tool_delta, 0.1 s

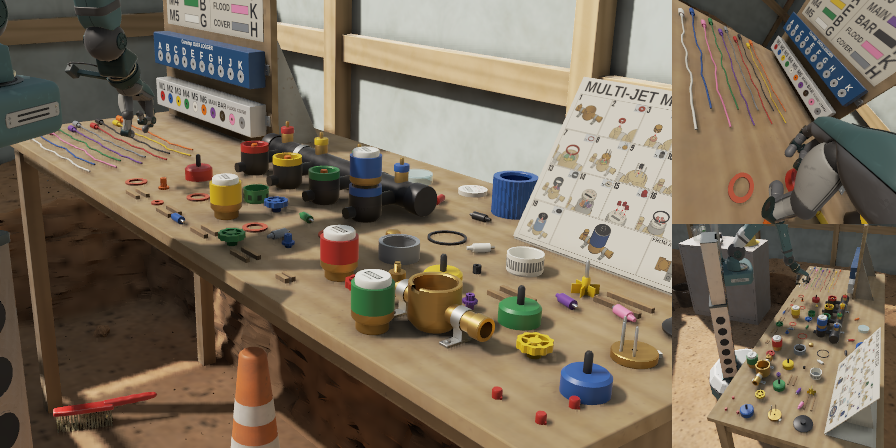R -402 405 1763, 0 100 0, 34 -1 94, 24, tips 16 20 108, 16 74 110, 7 43 72. Base. Camera 504, 0 32 95, 100 -1 0

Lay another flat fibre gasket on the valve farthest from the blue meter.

R509494501501501499504t500496499i500504498m500500502 B500500500
